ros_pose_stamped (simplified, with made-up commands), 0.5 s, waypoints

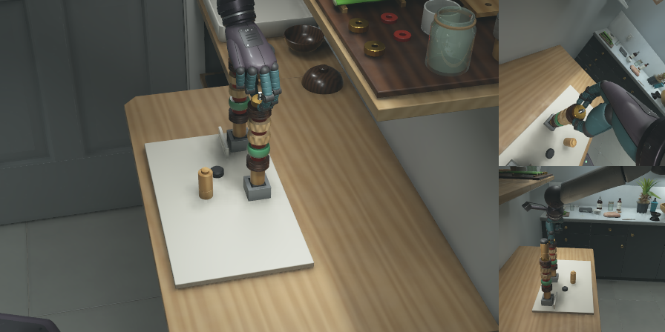R 649 148 237, -1 0 -100, 57 -82 0, 30, tips 15 25 124, 24 69 125, 6 69 125, -10 43 56, -22 42 51. Base. Camera 815 -1091 1061, -12 78 -62, 99 15 1
pose: {position: {x: 0.6487, y: 0.1483, z: 0.2368}, orientation: {x: -0.955, y: -0.297, z: 0.003, w: 0.001}}
gripper: {position: 0.0295}
thumb: {thumb_x: 0.0149, thumb_y: 0.0248, thumb_z: 0.1241}
index: {index_x: 0.0240, index_y: 0.0693, index_z: 0.1252}
middle: {middle_x: 0.0063, middle_y: 0.0693, middle_z: 0.1252}
ring: {ring_x: -0.0105, ring_y: 0.0427, ring_z: 0.0559}
little: {little_x: -0.0220, little_y: 0.0420, little_z: 0.0513}
base: {forward: 0.0000, left: 0.0000, turn_left: 0.000}

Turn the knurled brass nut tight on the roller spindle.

pose: {position: {x: 0.6474, y: 0.1478, z: 0.2357}, orientation: {x: -0.695, y: -0.719, z: 0.001, w: 0.000}}
gripper: {position: 0.0405}
thumb: {thumb_x: 0.0149, thumb_y: 0.0188, thumb_z: 0.1242}
index: {index_x: 0.0240, index_y: 0.0742, index_z: 0.1252}
middle: {middle_x: 0.0063, middle_y: 0.0754, middle_z: 0.1252}
ring: {ring_x: -0.0103, ring_y: 0.0408, ring_z: 0.0623}
little: {little_x: -0.0210, little_y: 0.0395, little_z: 0.0577}
